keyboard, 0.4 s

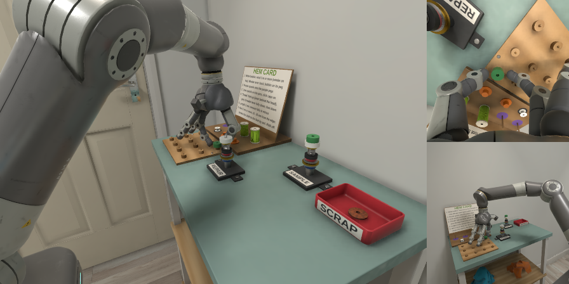R -9 264 649, 0 100 0, -84 0 54, 35, tips 0 -30 176, 30 123 159, 0 28 178, -30 123 159. Base. Camera 300, -3 38 92, 100 8 0

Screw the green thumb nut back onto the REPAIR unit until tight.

> x23 thumb 0 11 0 middle 0 -13 0
